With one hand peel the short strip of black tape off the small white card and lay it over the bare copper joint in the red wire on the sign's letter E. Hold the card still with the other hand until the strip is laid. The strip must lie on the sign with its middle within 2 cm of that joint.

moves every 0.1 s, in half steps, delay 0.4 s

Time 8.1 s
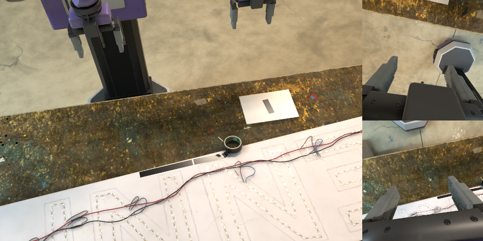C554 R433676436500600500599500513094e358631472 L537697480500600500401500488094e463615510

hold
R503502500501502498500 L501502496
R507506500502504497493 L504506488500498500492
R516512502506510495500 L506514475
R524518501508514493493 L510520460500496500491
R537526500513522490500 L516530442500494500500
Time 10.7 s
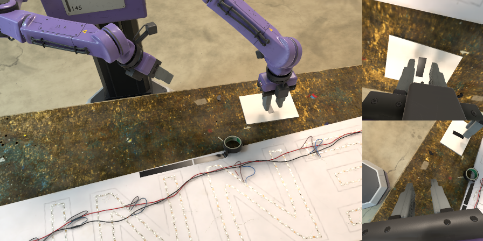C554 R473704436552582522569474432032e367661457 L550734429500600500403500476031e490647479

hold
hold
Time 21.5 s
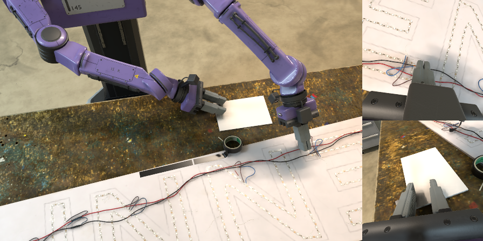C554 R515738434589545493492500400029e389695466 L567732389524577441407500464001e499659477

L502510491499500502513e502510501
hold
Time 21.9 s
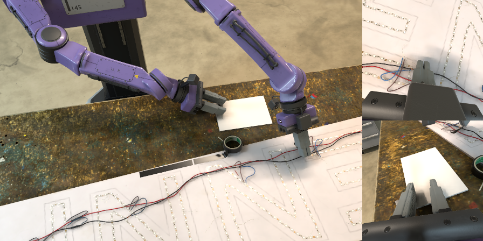C554 R515738434589545493492500400029e389695466 L567736387524577441407500463001e500664476

L502502497
L503496492
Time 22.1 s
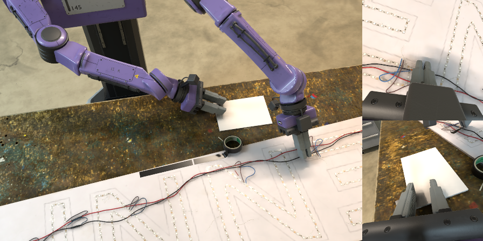C554 R515738434589545493492500400029e389695466 L567737386523577440407500464014e500665476

L504486488500500500505
L503476492506500502500
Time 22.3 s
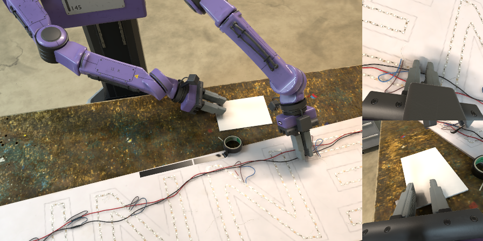C554 R515738434589545493492500400029e389695466 L567737386523577440407500464014e501665476

L499466502512502504512
L490460523520504507500
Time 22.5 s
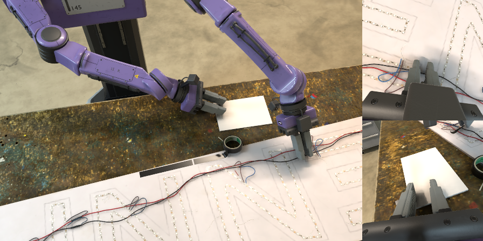C554 R515738434589545493492500400029e389695466 L567737386523577440407500463014e501665476

L485456544527504510513
L480454560535504514500
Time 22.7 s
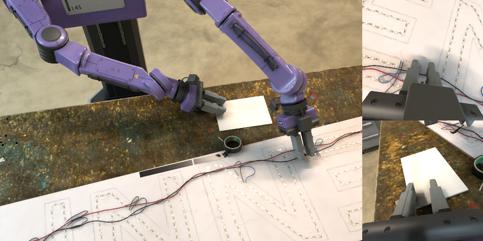C554 R515738434589545493492500400029e389695466 L567735385523577440407500464019e501665476

L477454568539506514508
L479458564538506513500
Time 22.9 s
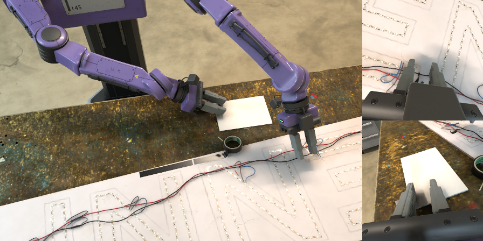C554 R515738434589545493492500400029e389695466 L567732385522579443407500464031e501665476

L482464557533504512503
L486472545526502509500
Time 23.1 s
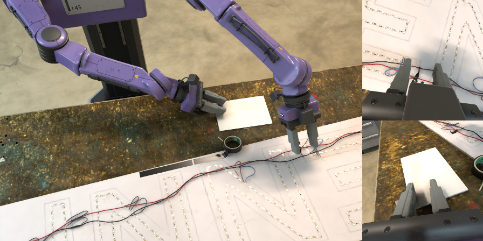C554 R515738434589545493492500400029e389695466 L565729389519583448406500465044e500662476

L492480531520502507500
L494492518
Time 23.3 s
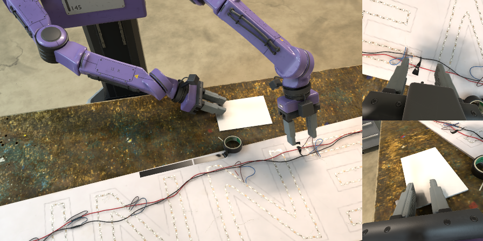C554 R515738434589545493492500400029e389695466 L563725394515589457406500467052e499659477

hold
hold
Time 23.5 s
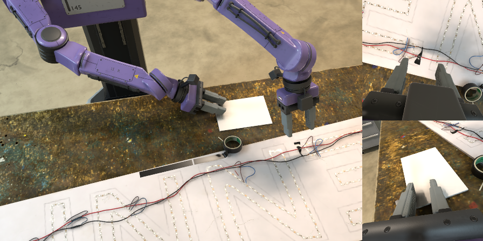C554 R515738434589545493492500400029e389695466 L562721399512593464405500468055e499656478

L501502498
hold
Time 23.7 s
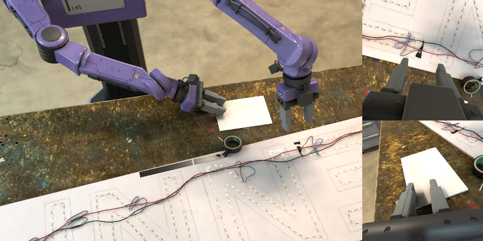C554 R515738434589545493492500400029e389695466 L561720402510594469405500468055e499655479

hold
hold
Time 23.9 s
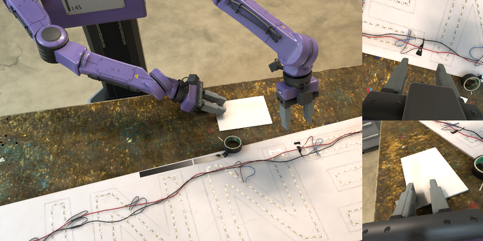C554 R515738434589545493492500400029e389695466 L561719402510595470405500468055e499654479

hold
L502504497
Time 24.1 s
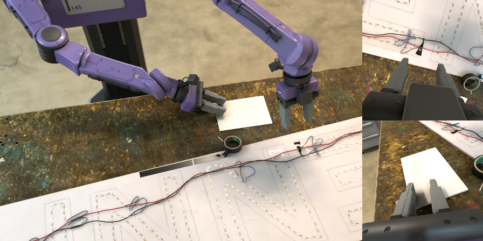C554 R515738434589545493492500400029e389695466 L561719402510595471405500468055e499654479

L502506497
hold
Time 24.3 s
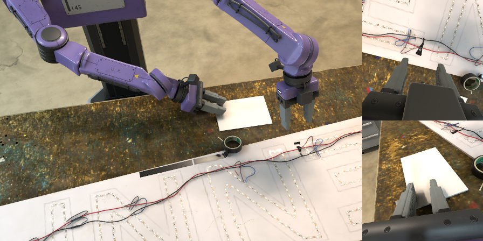C554 R515738434589545493492500400029e389695466 L561719402510595471405500468055e499654479

L502506497
hold
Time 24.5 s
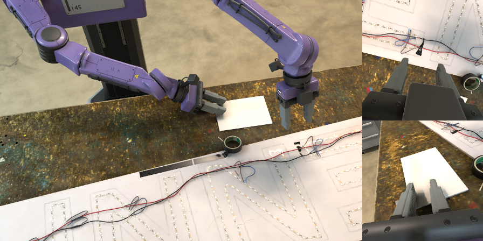C554 R515738434589545493492500400029e389695466 L561719402510595471405500468055e499654479

hold
L494506505504502501500
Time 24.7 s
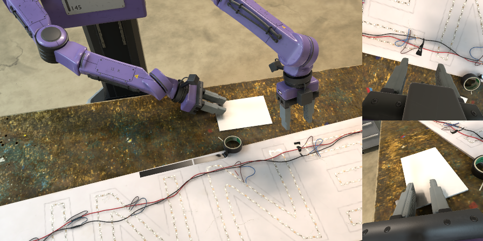C554 R515738434589545493492500400029e389695466 L561720402510595471405500468055e499655479

L484512515506502502496
L467520530512504504500e465480494
L454528545518504506493e454472495
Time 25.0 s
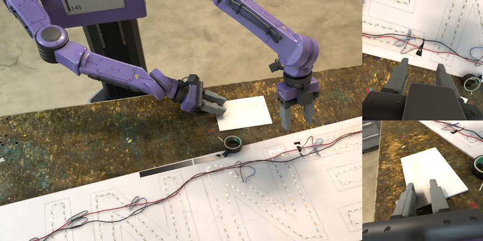C554 R515738434589545493492500400029e389695466 L561720402510595471405500468055e499655479

L435538564525506506500e442466494
L424544578531506508495e437464498
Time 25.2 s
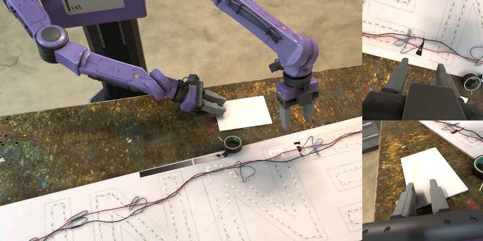C554 R515738434589545493492500400029e389695466 L561720403509595471405500469055e499655479

R498504499 L414548588533508510500e434466498
R494494498500500503503 L414548588533508510500
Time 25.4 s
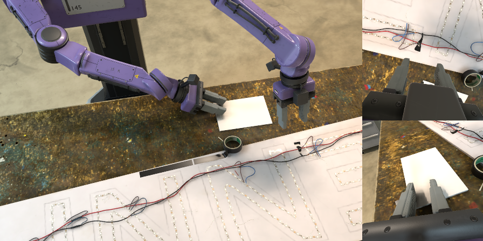C554 R515738434589545493492500400029e389695466 L558722405508596474405500470046e497653479

R484476498 L423554572528506509500
R471456498500500503508 L436556555521504506500
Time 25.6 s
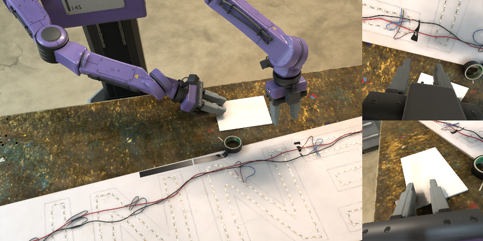C554 R515738433589545493492500400029e389695466 L553724410506598480404500471041e493651478

R446440502 L454556535
R422436504500500503508 L467550520506502502500
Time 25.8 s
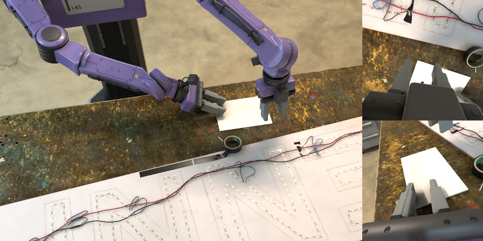C554 R514738434589546493492500400030e389695466 L546728417504599489404500473041e488648478

R405436506500500500500 L482542511
R398438509500498500505e398398466 L492534504
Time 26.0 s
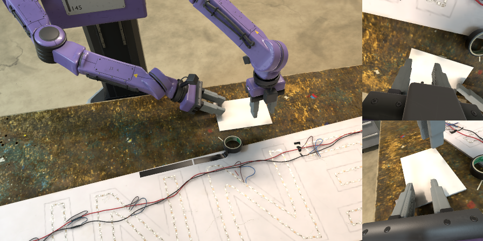C554 R513736433588546493492500400040e388693465 L540732423501600496403500475041e483646478

R404442508e407412477 L508522503
R417450508e420430487 L525512504
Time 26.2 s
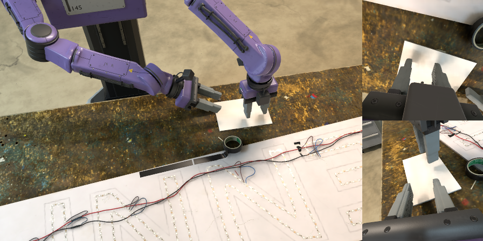C554 R509731433588547492492500400048e384688462 L536737426501600499403500475041e480646477

R438464506e438454493 L552512507
R458476503502500501500e455470496 L577512510
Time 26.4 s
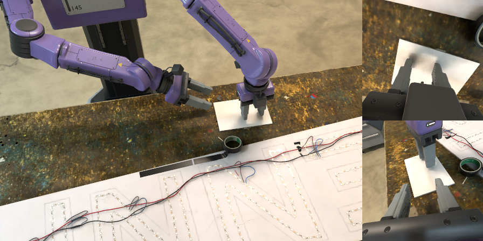C554 R502726434588547492491500400053e377680458 L535740426500600500403500476041e479647477

Re474486498 L591512519
R492494501502500501503 L596512525
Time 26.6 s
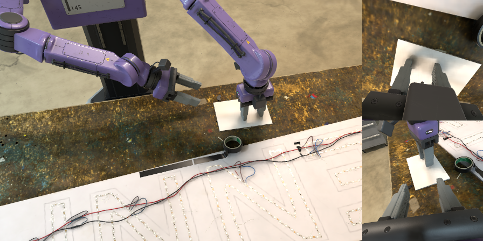C554 R494721434588546492492499400053e369672455 L535741426500600500403500476041e480647476

R499498502 L582512527
L562510524
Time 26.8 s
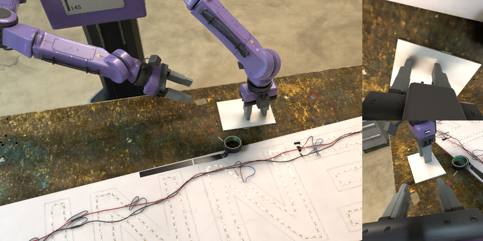C554 R489718435588546492492499400053e363667455 L539741427500600500403500476041e482648476

L538502516
L521490508e508500503
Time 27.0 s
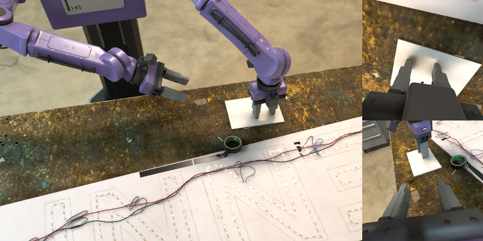C554 R487717435588547492491500400053e361665455 L546741428500600500403500476041e487650476

L511470506e496488505
L502446507500500500507
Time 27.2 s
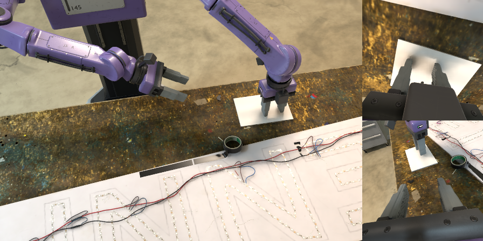C554 R487717435588547493492500400056e360665455 L552741430500600500403500476041e491651477

L497424518
L494414528500500500507
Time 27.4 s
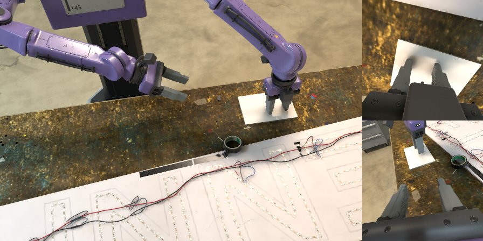C554 R487717435588547493492500400056e360665455 L555741431500600500403500476041e494652478

L495416534
L495424534
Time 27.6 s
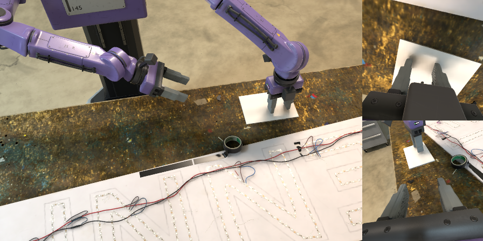C554 R487717435588547493492500400056e360665455 L556739432500600500403500476041e494652478

L495440526
L496456519
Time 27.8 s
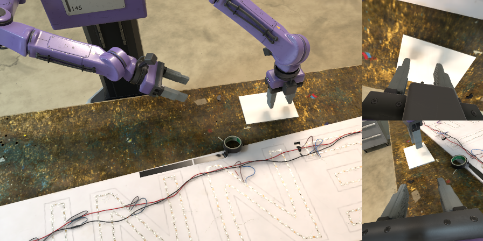C554 R487717435588547493492500400056e360665455 L556733433500600500403500476053e493648479

L498474513
hold
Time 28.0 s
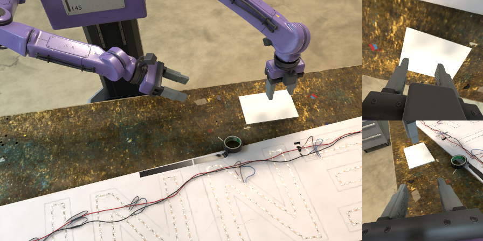C554 R487717435588547493492500400056e360665455 L555726436500600500403500476053e491644481

hold
hold
